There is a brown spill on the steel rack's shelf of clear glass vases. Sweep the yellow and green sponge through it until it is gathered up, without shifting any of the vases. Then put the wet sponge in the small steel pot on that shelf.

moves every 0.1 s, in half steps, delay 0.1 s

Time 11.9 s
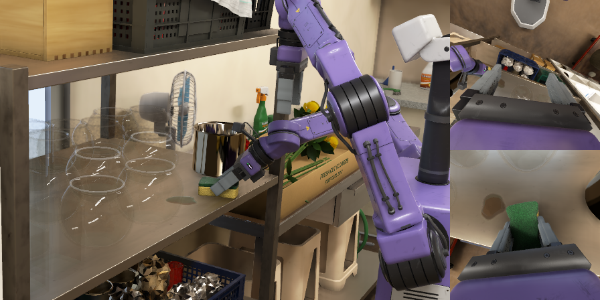C515 R503649701428568511516500599051e611604744 L539582637500600500473500404094e561564565

R425504487500518500500
R429504479500516500500
R439502465500512500500
R453502450
R465502435499504502500
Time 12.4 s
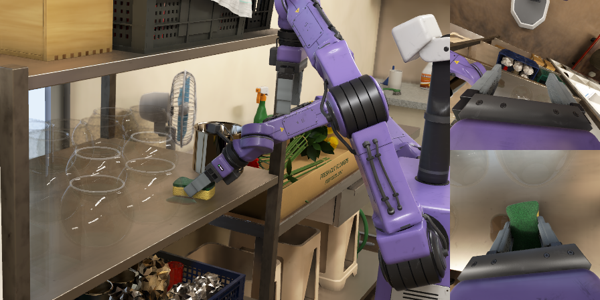C515 R487649696430569520527500596051e594598735 L539582637500600500473500404094e561564565

R472504426
R478500432
R485494446500502500500
R496480476500506500500
R508456510499510502500
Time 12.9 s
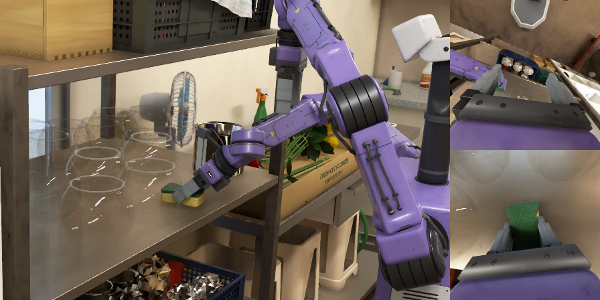C515 R482649682430568521529500596051e583595725 L539582637500600500473500404094e561564565

R522432543501516502500
R531414564501520502500
R535408571501522502500
R536404574501524504500
R534408575501524502500
